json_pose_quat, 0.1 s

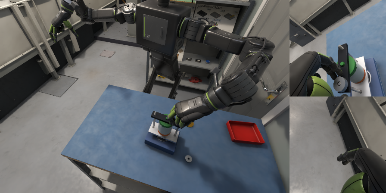R 438 -375 271, -1 0 -100, 92 -39 -1, 96, tips 15 -12 123, 24 105 124, 6 106 125, -10 40 66, -21 39 60. L 513 384 199, 0 0 -100, -54 84 1, 37, tips 15 -21 124, 23 -73 125, 7 -73 125, -10 -40 66, -21 -39 59. Base. Camera 829 422 639, -57 -37 -74, -57 82 2
{"right": {"position": [0.438, -0.375, 0.271], "rotation": [0.003, -0.833, -0.553, 0.003], "gripper": 0.096, "thumb": [0.015, -0.012, 0.123], "index": [0.024, 0.105, 0.124], "middle": [0.006, 0.106, 0.125], "ring": [-0.010, 0.040, 0.066], "little": [-0.021, 0.039, 0.060]}, "left": {"position": [0.513, 0.384, 0.199], "rotation": [0.001, 0.282, -0.959, -0.003], "gripper": 0.037, "thumb": [0.015, -0.021, 0.124], "index": [0.023, -0.073, 0.125], "middle": [0.007, -0.073, 0.125], "ring": [-0.010, -0.040, 0.066], "little": [-0.021, -0.039, 0.059]}, "base": [0.000, 0.000, 0.000]}

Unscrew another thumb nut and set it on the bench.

{"right": {"index": [0.023, 0.106, 0.124], "little": [-0.021, 0.038, 0.060]}, "left": {"position": [0.514, 0.383, 0.199], "rotation": [0.002, 0.054, -0.999, -0.003], "thumb": [0.015, -0.020, 0.124], "middle": [0.006, -0.073, 0.125], "ring": [-0.010, -0.040, 0.065]}}
